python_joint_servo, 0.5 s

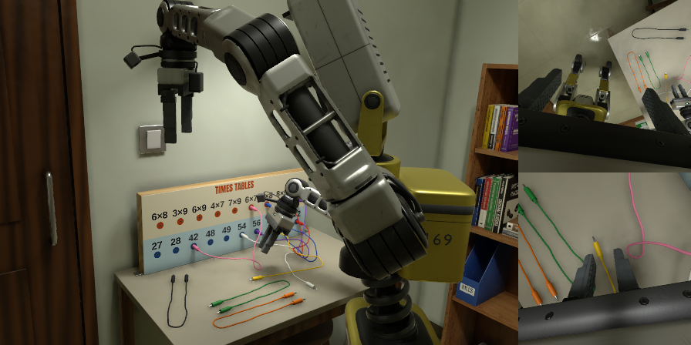R joints -31 26 53 115 63 -89 -46, 255 -481 100, 44 16 -88, 34 -94 0, 26. L joints 144 -4 -116 59 -30 98 -125, 401 -42 523, 0 0 -100, 0 -100 0, 110. Torso joints 463. Base. Camera 176 805 668, 8 -97 -25, -100 -9 3
right.servo_j([-0.540, 0.455, 0.917, 2.007, 1.096, -1.552, -0.795])
right.gripper.move(0.026)
left.servo_j([2.520, -0.077, -2.032, 1.030, -0.522, 1.719, -2.190])
left.gripper.move(0.110)
torso.move(0.463)
base.move(0.000, 0.000, 0.000)

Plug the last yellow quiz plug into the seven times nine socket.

right.servo_j([-0.576, 0.439, 0.851, 1.891, 1.141, -1.487, -1.072])
